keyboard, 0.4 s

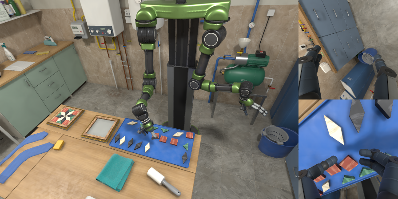R -85 970 731, -1 100 0, -69 0 72, 47, tips 0 -33 130, 12 32 131, -12 32 131. L 687 922 848, 59 71 -38, -39 66 64, 126, tips 0 75 145, 12 -74 147, -12 -74 147. Base. Camera 1874, -6 65 76, 100 9 0

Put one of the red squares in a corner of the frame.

R> d103 f5 s14 q15
